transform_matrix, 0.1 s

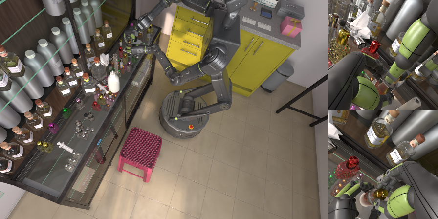R 618 -55 89, -1 0 -100, 99 -16 -1, 15, tips 16 32 124, 24 62 125, 6 60 125, -10 43 56, -22 42 51. L 620 -53 46, 70 -58 -42, -63 -77 1, 28, tips 15 -25 124, 23 -66 125, 6 -68 125, -10 -43 56, -22 -42 51. Base. Camera 313 1059 1142, -5 -50 -86, -97 -18 16
right matrix: 0.161 0.987 -0.014 0.618 0.987 -0.161 0.002 -0.055 0.000 -0.015 -1.000 0.089; gripper: 0.015; thumb: 0.016 0.032 0.124; index: 0.024 0.062 0.125; middle: 0.006 0.060 0.125; ring: -0.010 0.043 0.056; little: -0.022 0.042 0.051
left matrix: 0.331 -0.632 0.700 0.620 -0.254 -0.775 -0.579 -0.053 0.909 0.014 -0.417 0.046; gripper: 0.028; thumb: 0.015 -0.025 0.124; index: 0.023 -0.066 0.125; middle: 0.006 -0.068 0.125; ring: -0.010 -0.043 0.056; little: -0.022 -0.042 0.051
base: 0.000 0.000 0.000

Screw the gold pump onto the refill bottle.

right matrix: 0.161 0.987 0.014 0.618 0.987 -0.161 -0.002 -0.055 0.000 0.015 -1.000 0.087; gripper: 0.000; thumb: 0.018 0.058 0.114; index: 0.022 0.048 0.120; middle: 0.005 0.047 0.119; ring: -0.011 0.043 0.056; little: -0.021 0.041 0.051
left matrix: 0.332 -0.632 0.700 0.621 -0.254 -0.775 -0.579 -0.053 0.908 0.014 -0.418 0.046; gripper: 0.013; thumb: 0.018 -0.053 0.115; index: 0.021 -0.050 0.120; middle: 0.005 -0.054 0.119; ring: -0.010 -0.042 0.056; little: -0.021 -0.042 0.051
